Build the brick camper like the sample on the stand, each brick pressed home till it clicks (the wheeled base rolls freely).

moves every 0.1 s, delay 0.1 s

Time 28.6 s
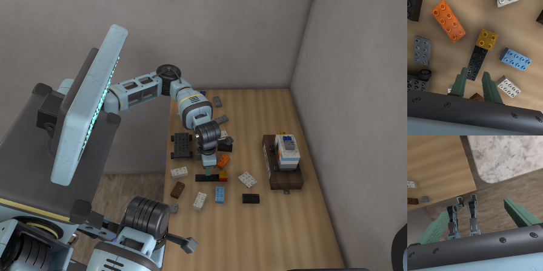C548 R472695323499600500493500400110e441654254 L503753432500600500510500400030e465694499

hold
hold
hold
L502510500e501500499
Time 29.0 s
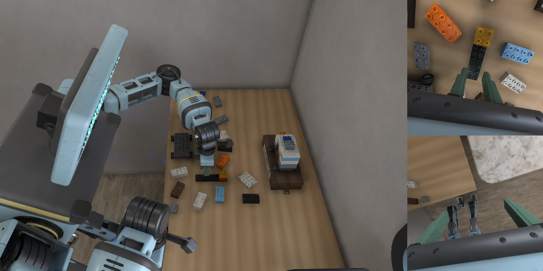C548 R472695323499600500493500400110e441654254 L503754432500600500501500400030e465694500

L503521500
L502525500
L501524500
L500516500
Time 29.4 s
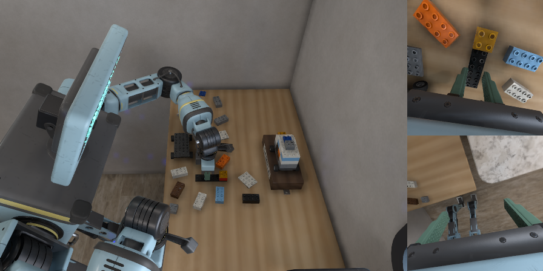C548 R472695323499600500493500400110e441654254 L503762432500600500501500400030e465696499

L500508500500500500470
hold
hold
hold
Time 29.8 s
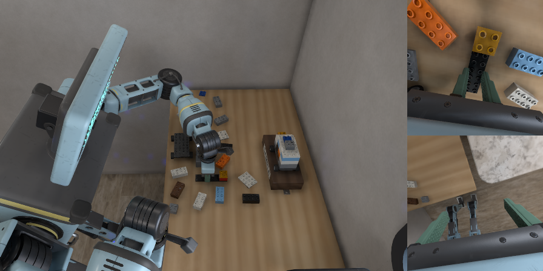C548 R472695323500600500493500400110e441654254 L504765432500600500501500400025e465698498

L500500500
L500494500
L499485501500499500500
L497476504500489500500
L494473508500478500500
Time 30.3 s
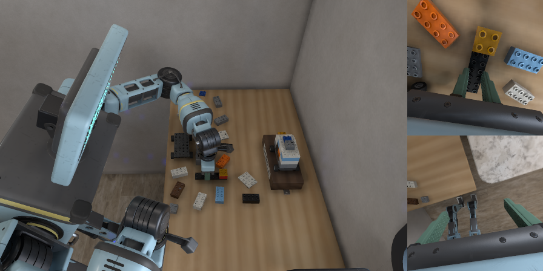C548 R472695323499600500493500400110e441654254 L503761433500600500504500400025e465697499

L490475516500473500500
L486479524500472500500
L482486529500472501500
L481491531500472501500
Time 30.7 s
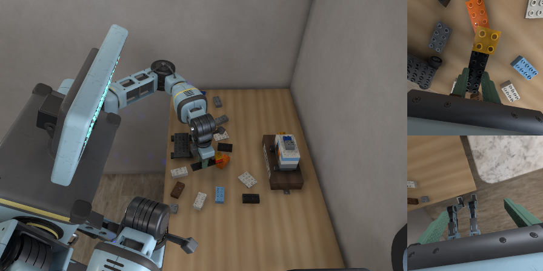C548 R472695323499600500493500400110e441654254 L498751441500600500543500410026e459693505

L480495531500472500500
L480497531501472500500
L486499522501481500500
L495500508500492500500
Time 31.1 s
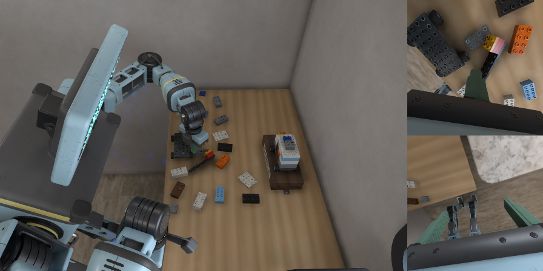C548 R472695323499600500493500400110e441654254 L490748454500600500576500435000e446690516

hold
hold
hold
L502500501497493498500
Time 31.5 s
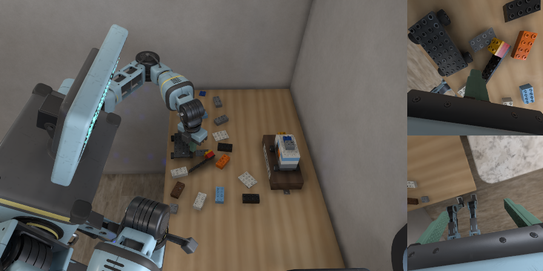C548 R472695323499600500493500400110e441654254 L489748455500600500578500437000e444690517

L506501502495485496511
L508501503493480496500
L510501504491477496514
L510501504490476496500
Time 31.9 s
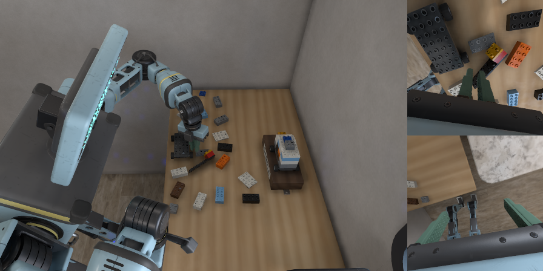C548 R472695323499600500493500400110e441654254 L492749456506600492590491457018e440690519

L510501504489476497511
L511501504489476498500
L511502505488476498511
L510502505488477499500
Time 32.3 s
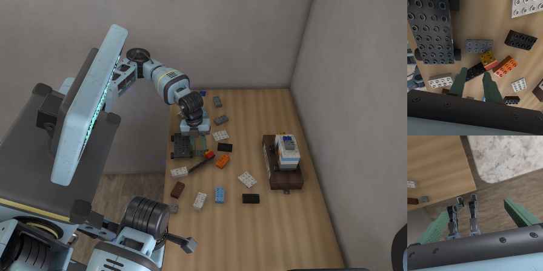C548 R472695323499600500493500400110e441654254 L497749457515597480598483495039e434689522

L510501504488477499510
L510501504487477500500
L510502504486478501500
L509503503485479502500
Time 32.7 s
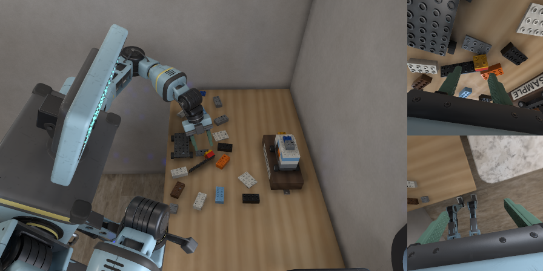C548 R472695323499600500493500400110e441654254 L501750460525592469594486532054e428689524

L508504503485479502500
L506504502488482502500
L503503501490487502500
L501502500494493501500
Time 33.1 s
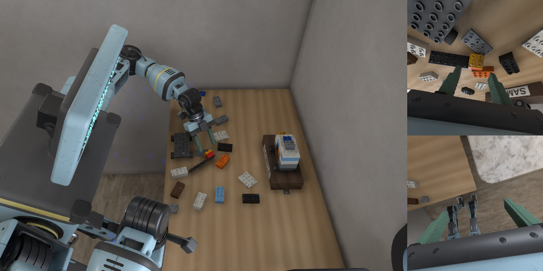C548 R472695323499600500493500400110e441654254 L504751460533585459581498559054e424688525

hold
hold
hold
L502511497
L504521495
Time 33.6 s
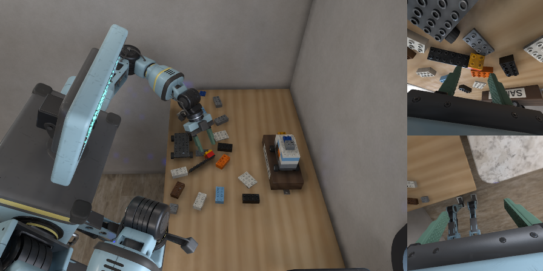C548 R472695323499600500493500400110e441654254 L504752461534584458578500562054e423688525

L505523494
L504519495
L502513497
L501507499500500500460
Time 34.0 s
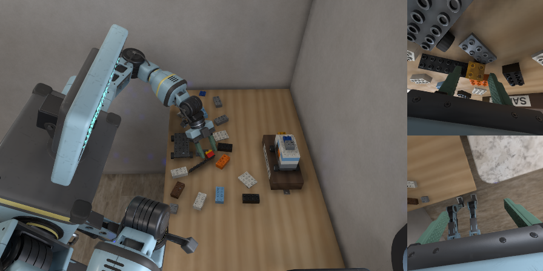C548 R472695323499600500493500400110e441654254 L506761458534584457578500562054e427692524

L501502499500500500460
L501501500501500500460
L500500500501500500464
L500500500500500500500
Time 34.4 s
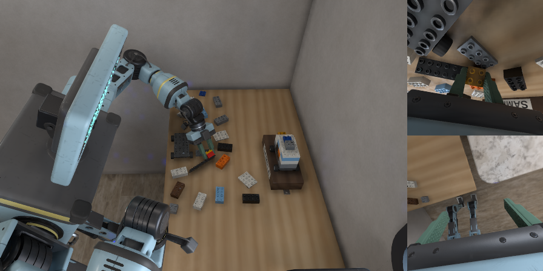C548 R472695323499600500493500400110e441654254 L506763458534584458578500562031e428692523

hold
L500498501
L500490500
L500482499501501500500
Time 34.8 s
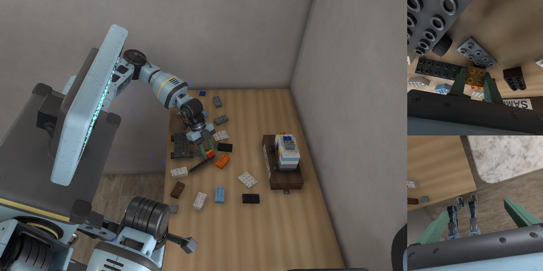C548 R472695323499600500493500400110e441654254 L506762458533584458578500562031e427692523

L501480496509504502500e511494497
L503483492517508504500
L508487486521510505500
L510492481522509506500
